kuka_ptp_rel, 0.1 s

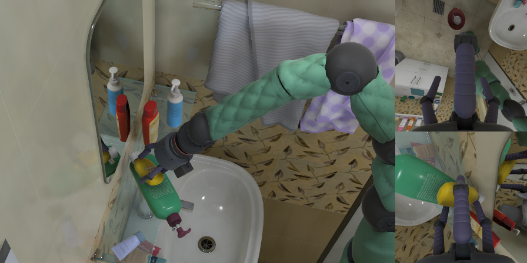R joints 49 -1 22 103 -41 10 -81, 394 -623 96, 39 -36 -85, 80 -32 50, 64. L joints -38 35 -2 81 -16 78 43, 487 -89 278, 0 0 -100, 0 -100 0, 102. Torso joints 470. Camera 747 9 1217, -38 -47 -80, -83 55 7

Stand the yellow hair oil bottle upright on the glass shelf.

R: PTP_REL {A1 2.68, A2 -2.05, A3 3.16, A4 0.33, A5 -1.00, A6 -6.04, A7 -2.74}
R: GRIP(55.0)
